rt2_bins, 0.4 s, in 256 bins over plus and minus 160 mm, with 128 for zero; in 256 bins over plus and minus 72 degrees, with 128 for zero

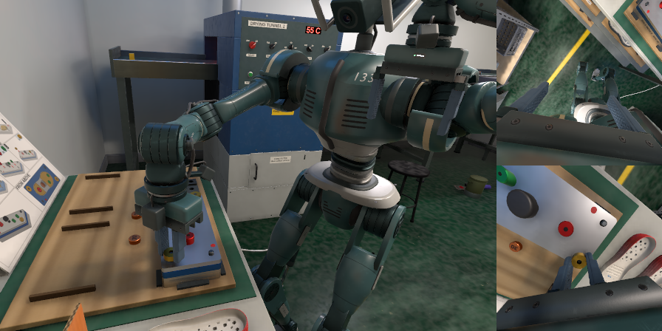R 564 -33 83, -1 0 -100, -30 95 0, 25. L 214 192 334, 0 0 -100, 0 -100 0, 110. Base. Camera 772 347 444, -66 -63 -40, -71 70 6

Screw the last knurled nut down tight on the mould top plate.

0 128 128 128 127 128 41 254 128 128 128 128 128 128 0 128 128 128
